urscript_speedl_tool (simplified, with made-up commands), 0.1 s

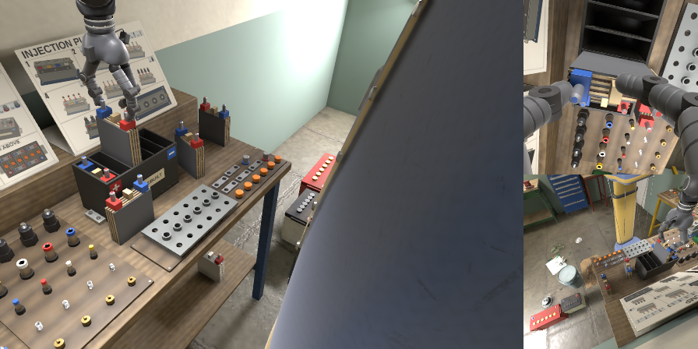R -328 442 823, 0 100 1, 91 1 -41, 64, tips 0 -49 177, 15 13 172, -15 62 178. Base. Camera 1565, 5 61 79, 100 -9 0

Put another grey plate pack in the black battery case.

speedl(in_tool([-0.002, 0.001, 0.017, 0.00, 0.00, 0.00]), a=5)
rq_move(173)
set_thumb([0.000, 0.000, 0.000])
set_index([0.000, 0.000, 0.000])
set_middle([0.000, 0.000, 0.000])
set_base([0.000, 0.000, 0.00])
